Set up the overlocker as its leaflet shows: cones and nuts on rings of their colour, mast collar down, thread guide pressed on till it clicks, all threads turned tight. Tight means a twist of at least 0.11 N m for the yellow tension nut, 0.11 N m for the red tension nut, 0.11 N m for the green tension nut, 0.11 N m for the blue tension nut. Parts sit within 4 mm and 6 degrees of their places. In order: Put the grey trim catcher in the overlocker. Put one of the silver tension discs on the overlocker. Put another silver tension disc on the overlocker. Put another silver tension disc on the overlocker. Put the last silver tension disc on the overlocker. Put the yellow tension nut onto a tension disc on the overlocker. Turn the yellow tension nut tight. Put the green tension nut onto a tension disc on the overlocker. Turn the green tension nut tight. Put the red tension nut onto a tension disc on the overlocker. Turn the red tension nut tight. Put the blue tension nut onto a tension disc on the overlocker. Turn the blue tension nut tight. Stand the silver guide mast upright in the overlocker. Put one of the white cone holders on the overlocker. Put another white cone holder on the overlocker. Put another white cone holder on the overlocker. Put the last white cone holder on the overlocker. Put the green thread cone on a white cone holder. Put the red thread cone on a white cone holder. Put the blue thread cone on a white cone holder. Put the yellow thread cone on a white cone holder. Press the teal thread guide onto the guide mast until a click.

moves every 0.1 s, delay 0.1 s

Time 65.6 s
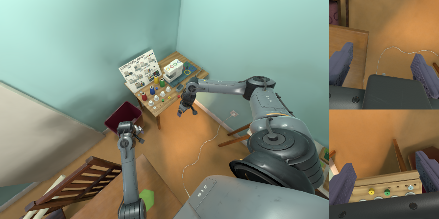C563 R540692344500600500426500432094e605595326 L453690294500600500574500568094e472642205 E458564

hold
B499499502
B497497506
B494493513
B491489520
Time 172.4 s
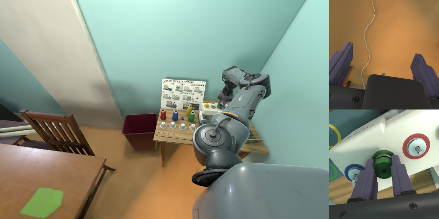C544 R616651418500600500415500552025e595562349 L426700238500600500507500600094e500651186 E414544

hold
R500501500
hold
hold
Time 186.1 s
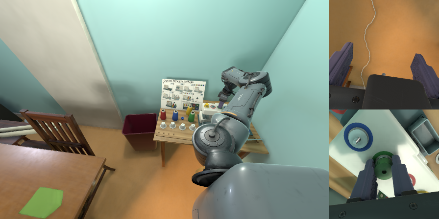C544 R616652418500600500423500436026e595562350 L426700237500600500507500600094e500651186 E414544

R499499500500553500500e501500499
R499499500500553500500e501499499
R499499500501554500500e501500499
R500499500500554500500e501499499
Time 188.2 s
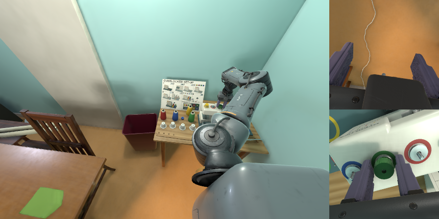C544 R616652419500600500400500507036e594557350 L426700237500600500507500600094e500651186 E414544

R500499500500447500500
R500500500500446500500e491482501
R500500500501446500500
R500500500500446500500
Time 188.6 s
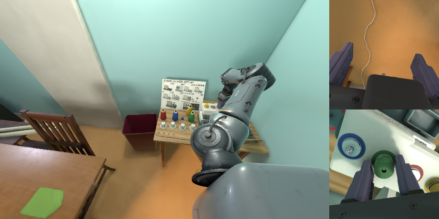C544 R616652418500600500427500431036e590550351 L426700237500600500507500600094e500652186 E414544

R500500500500447500500
R499500500501447500500
R500500500501447500500
R500500500500446500500
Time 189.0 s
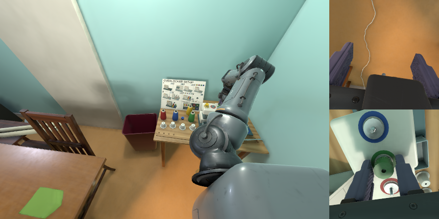C544 R616652418500600500501500400036e585545353 L426700238500600500507500600094e500651186 E414544

R500500500500446500500
R500500500500447500500
R500500500500447500500
R500499501501446500500
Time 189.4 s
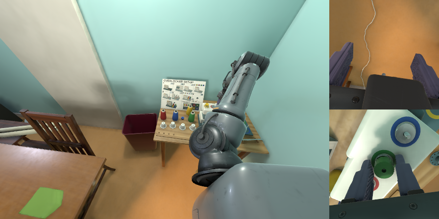C544 R616652418500600500574500433036e580542356 L426700237500600500507500600094e500651186 E414544

R500500500501447500500
R500500500500447500500
R500500500500446500500e497501503
R501500500500446500500e502500499
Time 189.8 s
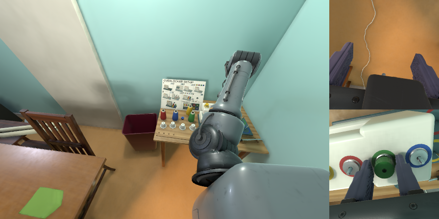C544 R616652418500600500600500509036e576542358 L426700237500600500507500600094e500651186 E414544

R500500500500447500500e502500499
R500500500500447500500e500501501
R500500500500446500500e499501501
R500500500500450500500e500500500
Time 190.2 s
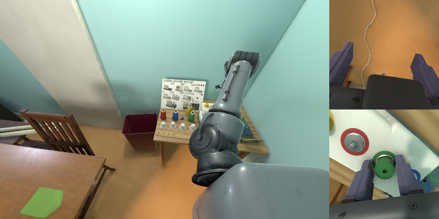C544 R616652418500600500561500579036e576542358 L426700238500600500507500600094e500651186 E414544

R500500500500469500500
hold
R500500500500498500500
R500500500500500500464
